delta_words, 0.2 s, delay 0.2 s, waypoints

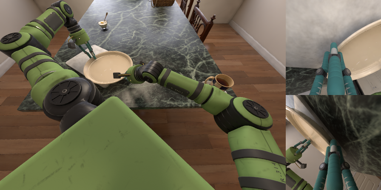R -95 402 363, -58 65 50, 49 76 -42, 9. L -320 398 527, 24 96 -16, 90 -15 41, 18. Camera 453, 0 86 51, 100 0 0

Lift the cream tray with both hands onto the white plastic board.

R left 1 down 6 tipaway 0 close 9 L right 1 down 7 near 1 tipaway 1 cw 1 tipleft 1 close 18
